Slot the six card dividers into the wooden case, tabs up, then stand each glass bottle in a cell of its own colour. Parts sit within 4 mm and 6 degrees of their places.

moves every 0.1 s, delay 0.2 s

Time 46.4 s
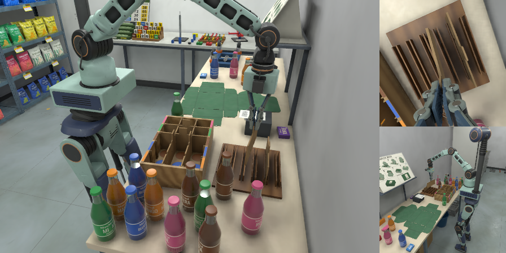C530 R554605442501600499591499458003e477500459

R474479505501519501500
R470485506500519500500
R467490506500519500500
R466495506501518501500
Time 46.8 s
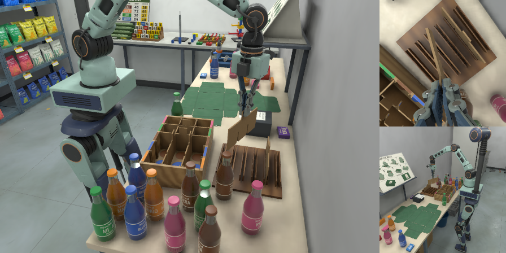C530 R546594443501600500577499437003e468488464

R466500507501518501500
R465502506500519501500
R465502507500519501500
R465503506500518500500
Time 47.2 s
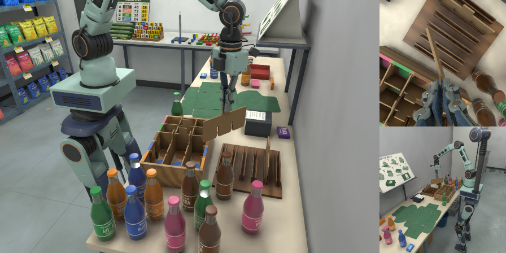C530 R529592447502600500553499415003e457479469

R466504506500518500500
R465503506500519501500
R466503507501519501500
R466504507501519500500
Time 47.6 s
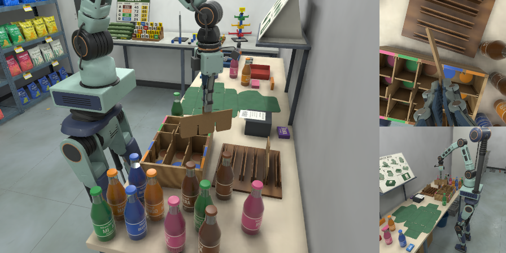C530 R514594449502600499527499404003e448472475

R465505506500519500500
R467506506500518501500
R474511505500516501500
R483516504500513501500
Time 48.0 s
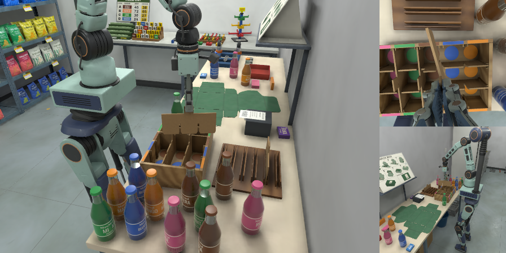C530 R499596452502600499498499400003e438468481

R491517502500508501500
R496514501500503500500
R499508500500501500500
hold
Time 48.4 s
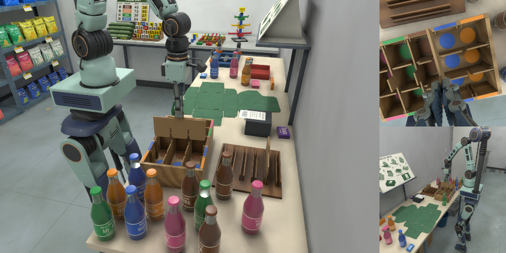C530 R492602454501600499482499402003e437468481

hold
hold
R500507500
R500515500501500500500
R500521500
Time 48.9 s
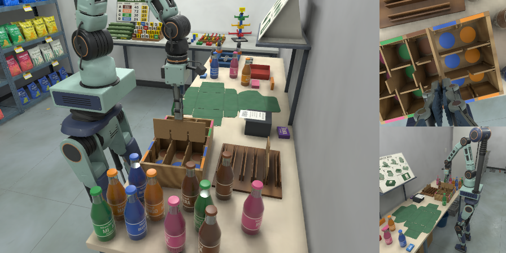C530 R492603454501600499481499402003e439468481

R500523500
R500529501
R500535501
R500535501
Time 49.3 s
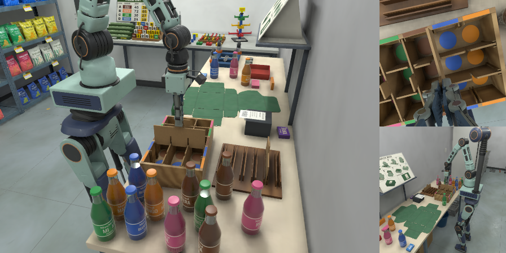C530 R492612454501600500481500402003e445471477

R500528500
R499520500
R500513500
R500507501
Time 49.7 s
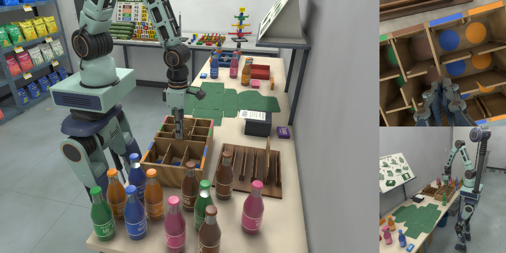C530 R492625454501600500481500402003e455477471

hold
hold
R500500500
hold
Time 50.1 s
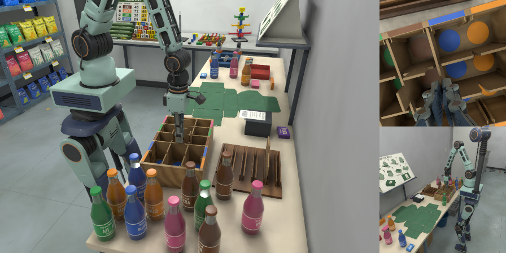C530 R492628454501600500481500402003e457479470

hold
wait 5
R500500500500500500516
R500502500
hold
